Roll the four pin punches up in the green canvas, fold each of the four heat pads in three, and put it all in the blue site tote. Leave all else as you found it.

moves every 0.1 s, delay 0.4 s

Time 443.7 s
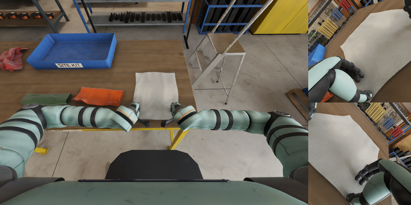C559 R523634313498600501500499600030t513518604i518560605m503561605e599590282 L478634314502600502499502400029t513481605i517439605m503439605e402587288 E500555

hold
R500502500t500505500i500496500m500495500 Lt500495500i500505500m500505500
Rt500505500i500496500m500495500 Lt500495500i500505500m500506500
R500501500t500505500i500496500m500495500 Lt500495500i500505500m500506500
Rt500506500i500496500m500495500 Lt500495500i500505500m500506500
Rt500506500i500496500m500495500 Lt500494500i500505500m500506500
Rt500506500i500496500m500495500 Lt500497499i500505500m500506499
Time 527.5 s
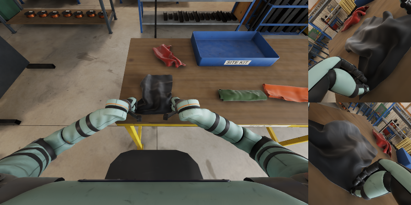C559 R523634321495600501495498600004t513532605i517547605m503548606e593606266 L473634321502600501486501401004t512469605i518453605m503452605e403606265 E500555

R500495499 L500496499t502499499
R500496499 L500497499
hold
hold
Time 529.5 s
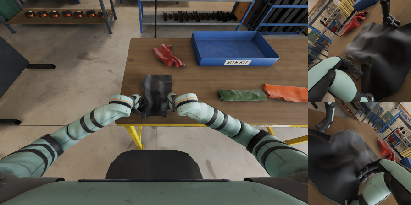C559 R519630324496600501483498599042t513512604i518566605m504566605e591604271 L478630323502600501483502401041t513488604i518434605m503433605e408606269 E500555

hold
hold
hold
R500498498500497500500 L499499499500505500500
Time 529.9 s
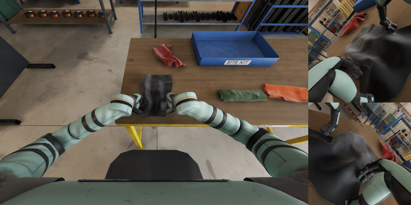C559 R518630325497600501480498598042t513512604i518566605m504566605e591603272 L480630324503600501483502402041t513488604i518434605m503433605e409607270 E500555

R500498498501494500500 L498499499500509500500
R499499498501492499500 L498499499501511500500
R499499497500492499500 L498499500501512501500
R500499497500493500500 L498499500500511501500
R500499498500494500500 L498500499499509500500
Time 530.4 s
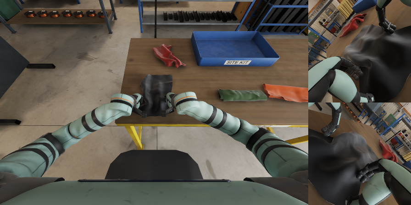C559 R518630325496600501478498598042t513512604i518566605m504566605e591603273 L480630324503600501479502402041t513488604i518434605m503433605e408606270 E500555

R500500498 L499501499500505499500
R500502499500499500500 L499502499500502500500
R500503499 L500503499
R500504499 L500503499
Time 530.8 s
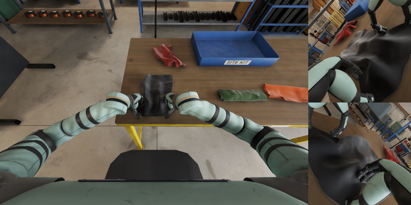C559 R518630324497600501467498594042t513512604i518566605m504566605e594601273 L479630324502600501463502407041t513488604i518434605m503433605e403602272 E500555

R500503499 L500503499e498499501
R500502499e502498501 L500503499
hold
hold
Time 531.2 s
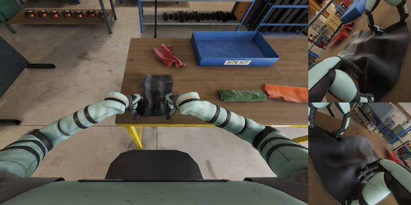C559 R517632324497600501464498593042t513512604i518566605m504566605e595601273 L478632324502600501458502409041t513488604i518434605m503433605e401601272 E500555

hold
R500499499
R500500499 L500500499
R500502499 L500501499
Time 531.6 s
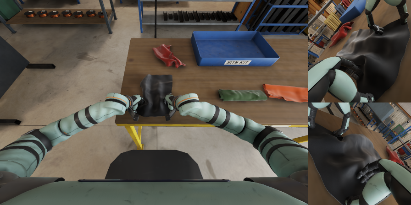C559 R517633324497600501464498593042t513512604i518566605m504566605e595600273 L478634324502600501458502409041t513488604i518434605m503433605e401601271 E500555

R500502499 L501501499
R500502499 L501501499
L500502499
hold
hold
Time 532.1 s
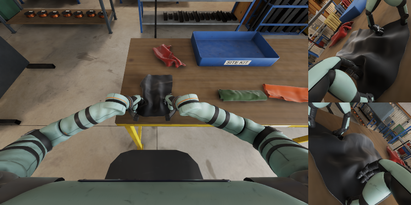C559 R517634324497600501464498593042t513512604i518566605m504566605e595601273 L478634324502600501458502409041t513488604i518434605m503433605e401601271 E500555

Lt501501501
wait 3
Rt500506500i500495500m500495500 Lt501495500i500505500m500505500
R500501499t500511500i500489500m500489500 Lt501489500i500511500m500511500
Rt500512500i500488500m500488500 L500501500t501488500i500512500m500512500
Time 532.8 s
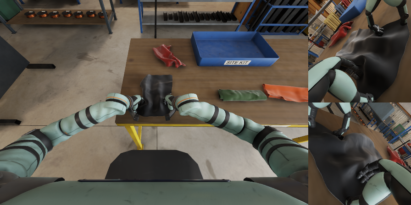C559 R517634324497600500464499593042t512512604i518566605m504566605e595600274 L478634324502600501458501409041t512487605i518434605m503433605e401601272 E500555

R500501500t500512500i500489500m500488500 L500501500t501494500i500512500m500512500
Rt501511500i500490500 Li500504500m500504500
Rt501510500i500496500m500495500 Lt501492498i499504499m500502499
Rt500504500i500496500m500496500 Lt501486497i499506498m500502499
Rt500505500 Lt501484496i499507497m500504498
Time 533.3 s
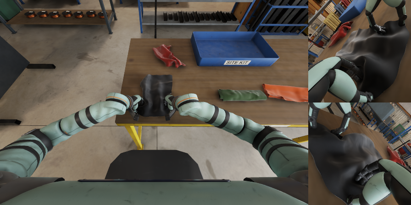C559 R517634324497600500464499593028t512517604i518558605m504558605e595601274 L478634324502600500458501409028t512483605i518442605m503442605e401601273 E500555

Rt500503499m500499500 L500501500t501488497i500506498
R501501500t501510497i500494498m500497498 Lt501493498i500504499m500503499
Rt501515495i500491497m500495498 L500501499
Lt500495499i500503499
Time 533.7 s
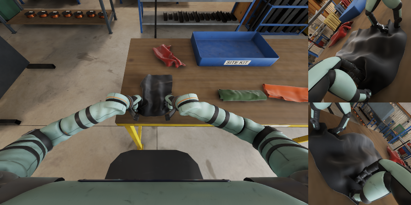C559 R517634324497600501464498593011t513526605i518550605m504550605e595601274 L478634324502600500458501409015t513476604i517449605m503447605e401601272 E500555

Rt501512496 Li500504499m500502500
R500501499
L500502499t501494498m500503500
Ri499493497 Li500505499
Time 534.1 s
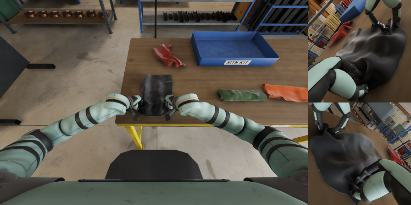C559 R517634324497600501464498593005t513530604i518547605m504548604e595600273 L479634324502600501458502409003t513468602i517453603m503450603e401601272 E500555

hold
Lm500503500
R500502500 L500502499t501493498
L500502500i499505498
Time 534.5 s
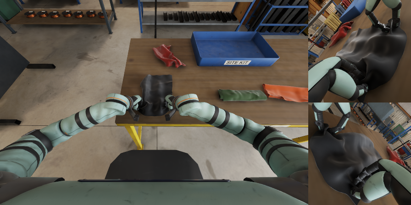C559 R517634324497600501464498593004t513531604i518546605m504548605e595601273 L479634324502600501458502409002t513467602i518454604m503451604e401601272 E500555

R499501500 Lt501492498m500503499
L500502500
Lm500503499
R500501501 L501502500i500506498
hold
L500501501
R500502501
L500502500
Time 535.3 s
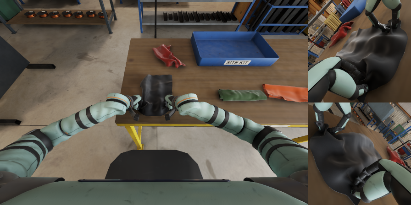C559 R517634324497600501464498593002t513532603i518546604m503547604e595601274 L479634325502600501458502409001t513468603i517454604m503452604e401601272 E500555

L501502500t501491497m500503499
R499501501t501510497 L501502501
hold
R500502500
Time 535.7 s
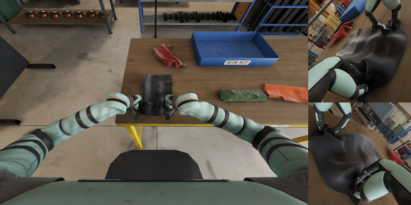C559 R517634325497600501464498593002t513531603i518546604m504546604e595600274 L479634325502600501458502409001t513468603i517454604m503453604e401601272 E500555

Rt501509497i500494498
Ri500495498
Rt501508497
hold
Rt501507498i499496499
R500502500i499495499
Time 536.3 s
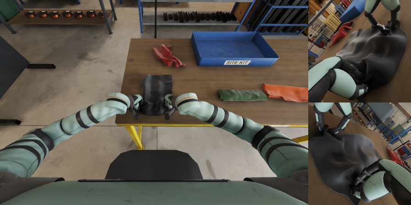C559 R517634325497600501464498593002t513531604i518546605m504546604e595600274 L479634325502600501458502409001t513468603i517454604m503453604e402601273 E500555

Rt501509497i499494498
Rt501510497 Lt501492497
Rm500497499
hold
hold
Ri500494498 Lt501492498
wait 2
R500501500t501512496i499493497m500496499 L500501500t501491497i500506498
R500500500500501500500t501513496i499492497 L500499501500499500500t501490496m501503499
R500498500500502500500t501513495m500496498 L499497501500498500500i500507497
R500495500500502500500t502513495m501496498 L499495501500498500500t501489496
R500494500500502501500t502513495i500491497m501495498 L499494500500497500500m500504499
R500494500500503501500 L499494499501497500500
R500494500500504500500 L499494499501497500500
R500494500500504500500 L499494500500496499500
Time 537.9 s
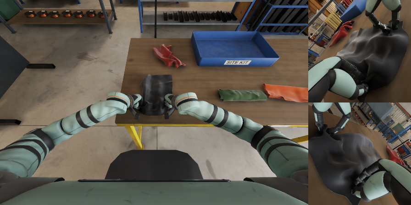C559 R517634325498600501466498594000t513532604i517545605m503546605e594601274 L479634325502600501460501408001t513468603i518455604m504453604e402601272 E500555

R501494500500504500500t501514495 L499494501500496499500
R501494501500504500500 L498494501500496500500
R500494501500504500500 L498494501500496500500i499507497
R501494501501504500500 L498494501500495500500
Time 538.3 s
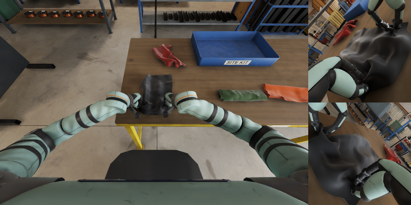C559 R517632326497600501471498596000t513532604i519544605m504545605e593601274 L478632326502600501465502406001t513468603i518455604m504454604e402601272 E500555

R501495501501505500500i498491496 L497494501500494500500
R501495501500505500500 L497495500500494500500
R501495501500505500500 L497495500500494500500
R501495501500506500500 L497495501500494500500
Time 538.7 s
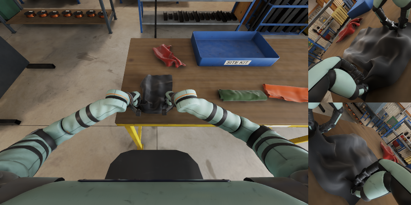C559 R517629326497600501477498597000t513532604i519544605m504545605e592602274 L478629327503600501471502404001t513468603i517455604m504454604e403602272 E500555

R502495501500506500500 L497495501500495500500
R501496500500505500500 L497496501500495500500
R500497500500503500500 L498497500500496500500
R501497500500502500500 L499497499500497500500
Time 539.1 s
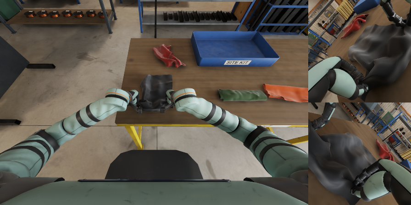C559 R518628327496600501484498599000t513532604i517544605m504545605e590603274 L476628327503600501480502402001t513468603i517455604m504454604e405603272 E500555

hold
L500499499
R500499499
hold
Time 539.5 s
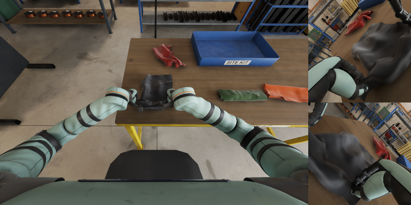C559 R518626328496600501491498600000t513532604i517544605m504545605e587604274 L475626328503600501487502401001t513468603i517455604m504454604e406604272 E500555

R500498499 L500498500
R500493501501501500500 L499493501501499499500
R500487503 L498487503501498499500
R499481505501502500500 L497481505501497500500
R499477506502503500500e493495511 L497477507501497500500
R499475507 L497475508502497500500
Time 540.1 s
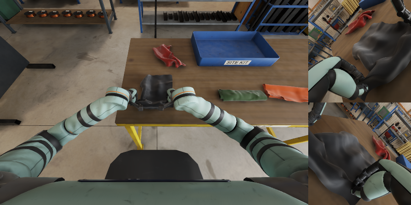C559 R518626328496600501492498600000t513532604i517544605m504545605e587604274 L475626328503600501488502401001t513468603i517455604m504454604e406604272 E500555

R499476508502502500500 L497475508502497500500e503493513
R499476509502502500500 L497476509502497500500
R499476509502501500500 L497477509502498500500
R499476510502501500500 L497476510502499500500
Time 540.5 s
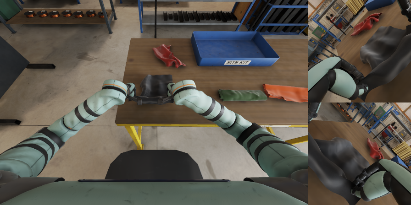C559 R518618331496600504495496600000t513532604i517544605m504545605e585603277 L474618331504600503492504400001t513468603i517455604m504454604e408603274 E500555

R498477510502501500500 L497477510502499500500
R498478510502500500500 L498478511502499500500
R499478511502500500500 L498478512502500500500
R499478512503500500500 L498478512502500500500
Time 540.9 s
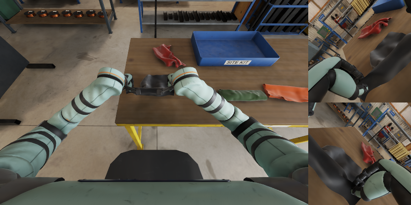C559 R518607335496600506497493600000t513532604i517544605m504545605e581601282 L472607335504600506495507400001t513468603i517455604m504454605e409600280 E500555

R498478513 L498478513503500500500
R498479513502500500500e496485514 L498478513503500500500
R498478514503500500500 L498478514502500500500
R498478515503500500500 L498479514502500500500
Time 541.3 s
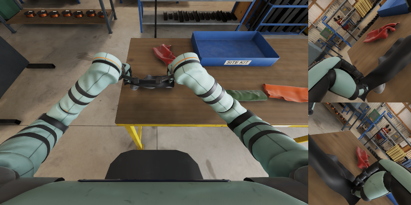C559 R517598341496599509498491600000t513532604i517544605m504545605e577597288 L471598341504599509496509400001t513468603i517455604m504454605e411596285 E500555

R498479515503500500500 L499479514503500500500
R498480515 L499479515503500500500
R498480515502501501500 L498480515503500500500
R498480515503501501500 L498480515
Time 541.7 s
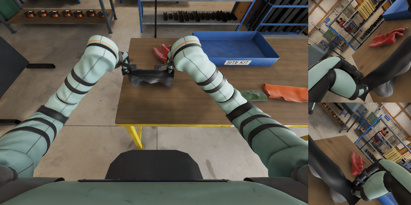C559 R516589348496599513497487599000t513532604i517544605m504545605e575591294 L470589348504599512496512401001t513468603i517455604m504453605e412590291 E500555

R498480515503500500500 L498480515502500500500
R498481515503500500500 L499481516503500500500
R499481515 L498481516503500500500
R499481516502500500500 L498481516503500500500
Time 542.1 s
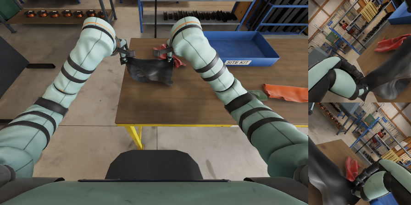C559 R515581355496599516498484599000t513532604i517544605m504545605e572585299 L469581355504599516496516401001t513468603i517455604m504453605e413585295 E500555

R498482516503500500500 L498482516
R498482516 L499482516502500500500
R499482517503500501500 L499482517503499499500
R499482518 L498482518
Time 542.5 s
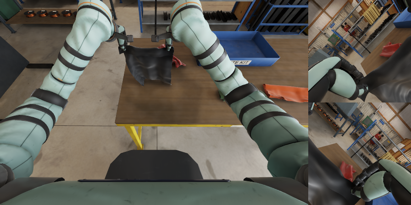C559 R514573363496598518498481598000t513532604i517544605m504545605e570578303 L468573363504598519496519402001t513468603i517455604m504453605e415579299 E500555

R499483518503500500500 L498483518502500500500
R498483518 L499483518503500500500
R498484517502500500500 L499483517503500500500
R499486515503500500500 L499486515502500500500
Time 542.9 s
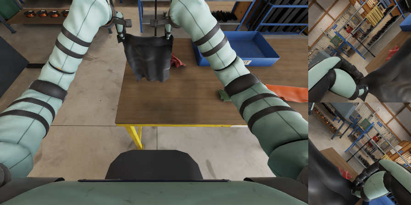C559 R513565371496598522498478598000t513532604i517544605m504545605e568571306 L468565372505598522497522402001t513467603i517455604m504453605e417573303 E500555

R499488513 L499488513502500500500
R500490510 L499490510502500500500
R500492506 L499493506
R500496502 L500495502
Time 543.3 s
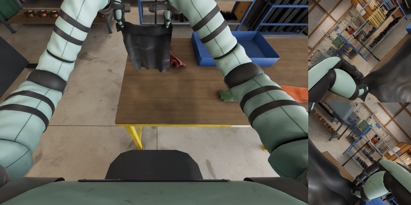C559 R512559380496597524498476597000t513532604i517544605m504545605e565563309 L467559380505597524497524403001t513467603i517455604m504453605e420566306 E500555

R500497499501500501500 L500497500501500500500
hold
R501498498501500500500
R501499499
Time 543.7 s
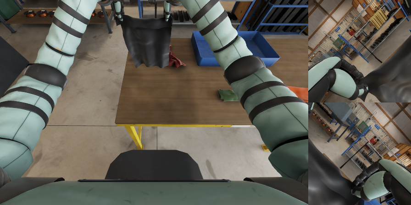C559 R512556384496597525498475597000t513532604i517544605m504545605e563559310 L467556385505597525497526403001t513467603i517455604m504453605e421563308 E500555

hold
hold
hold
hold
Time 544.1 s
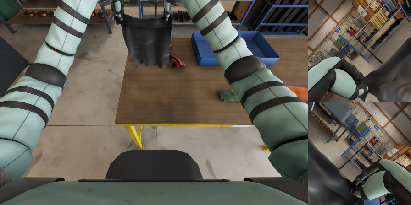C559 R512555384496596526498473596000t513532604i517544605m504545605e563559310 L467555385505596526497526404001t513467603i517455604m504453605e421562308 E500555

R500498498
L501498498
R500498497
L501498498
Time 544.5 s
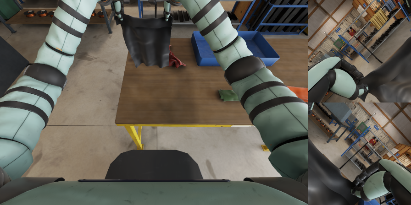C559 R512556385496596526498473596000t513532604i517544605m504545605e563559310 L467555385505596526497526404001t513467603i517455604m504453605e421562308 E500555

hold
hold
hold
R501497494498500500500 L500497493499500500500
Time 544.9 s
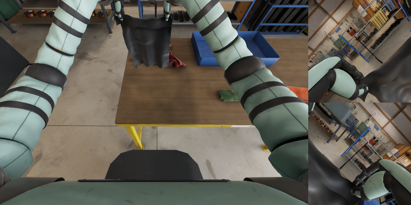C559 R512555384496596526498473596000t513532604i517544605m504545605e563559310 L467555385505596526497526404001t513467603i517455604m504453605e421562308 E500555

R501496488497500500500 L500497487497500500500
R501496482496500500500 L500496482496500500500
R500496478495500500500 L500495479495500501500
R500496477494500499500 L500496477494499501500
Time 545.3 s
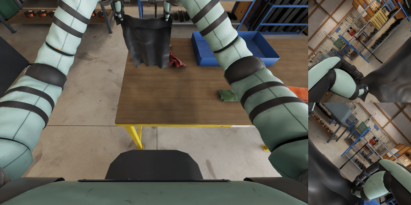C559 R512555384496596526498474597000t513532604i517544605m504545605e563559310 L467555384505597526497526403001t513467603i517455604m504453605e421562308 E500555

R501497478494500499500 L500496477494499500500
R500497478494500500500 L500496477494500500500
R500497478494501500500e500499500 L500497478494500500500
R500497477494501499500 L500497478494500500500
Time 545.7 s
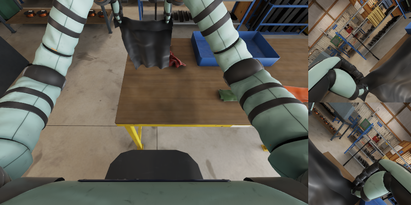C559 R512554376495598520498480598000t513532604i517544605m504545605e563560310 L466554377504598520497520402001t513467603i517455604m504453605e420563307 E500555

R500497477494500499500 L500497477494500501500
R500497477495499500500e508493501 L500497477495500501500
R500498477495500500500e516485502 L500497477495500500500e485486498
R501498477494500500500e519479502 L500498477494500500500e481481497
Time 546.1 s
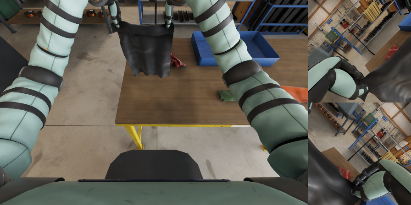C559 R512554367496599511499489599000t513532604i517544605m504545605e563561310 L466554367504599511498511401001t513468603i517455604m504453605e419563307 E500555

R501498477494500500500e520476501 L500499477494500500500e483481496
R500498477495500500500e519475500 L500498477495500500500e486484496
R500498476495500500500e517475498 L500498476495500500500e488486496
R500498476495500500500e516476497 L500498475495500500500e489487496
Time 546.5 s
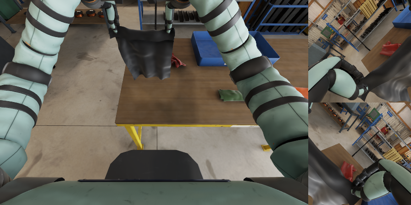C559 R512554357496600504499496600000t513532604i517544605m504545605e567558310 L466554357503600504498504400001t513468603i517455604m504453605e413558306 E500555

R501498476495500500500e513477497 L500499475495500500500
R501500475495500500500e510482497 L500500476495500499500
R500500475495500500500 L500500476496500499500
R499501476495500500500 L500500476496500500500
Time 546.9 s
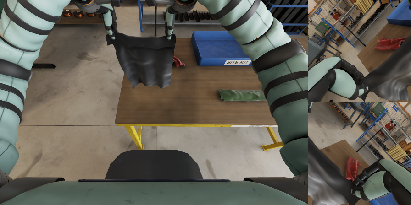C559 R512554347497600497499503600000t513532604i517544605m504545605e576547310 L466554347503600497498497400001t513468603i517455604m504453605e406551304 E500555

R500502477496500500500 L500501477495500500500
R500502477496500501500 L500502478495500500500
R500502478495500501500 L500502479496501500500
R500502481495499500500 L500502480496501500500e497497497
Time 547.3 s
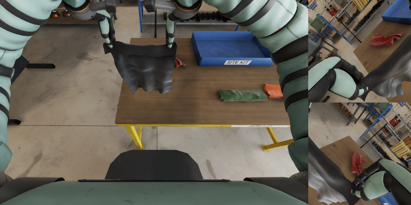C559 R512555336497600491499509600000t513532604i517544605m504545605e581538308 L465555336503600492498492400001t513468603i517455604m504454605e400545301 E500555

R500504483496499500500 L501504482496500500500
R500507486497500500500e501503500 L501507486496500500500
R501509489497500500500e499508501 L500509489496500500500
R501508492497500500500 L500508493
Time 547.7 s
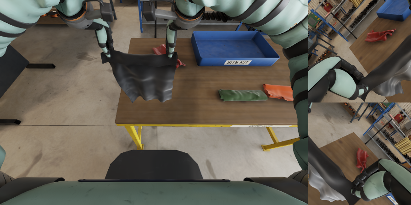C559 R511556327496599485498515599000t513532604i517544605m504545605e584534307 L465556327503599485497485401001t513468603i517455604m504454605e396540299 E500555

R500506495498500500500 L501506495499500500500
R500503497 L501503496499500500500
hold
hold
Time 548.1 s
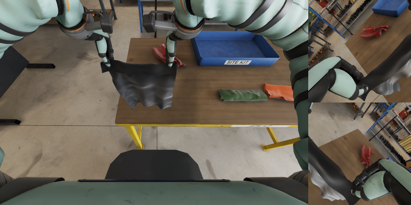C559 R511560321496598480498520598000t513532604i517544605m504545605e585534307 L465560321503598480497480402001t513468603i517455604m504454605e395540298 E500555

L500498499
hold
hold
hold
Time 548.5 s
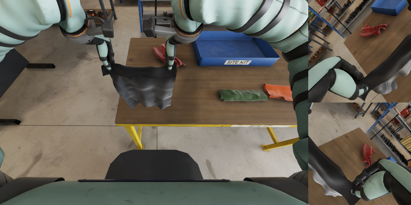C559 R511561320496598479498521598000t513532604i517544605m504545605e585535307 L465561320503598479497479402001t513468603i517455604m504454605e394541297 E500555

hold
hold
R501499499
hold
